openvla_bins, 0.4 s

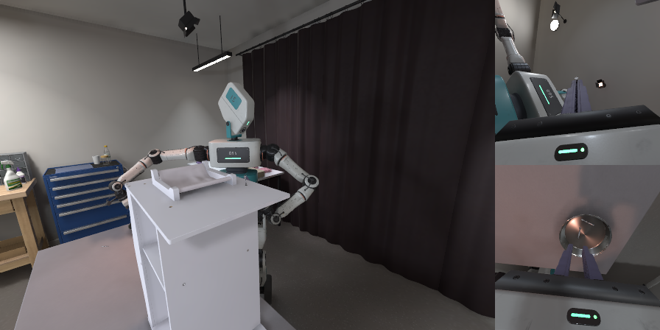R -709 346 1353, 33 84 42, -60 -15 78, 24. L -9 77 1098, -58 -81 -2, 34 -22 -91, 2. Base. Camera 703, -3 -98 -22

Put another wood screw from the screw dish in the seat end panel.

126 129 128 128 128 128 49 128 128 128 128 128 128 0 128 128 128
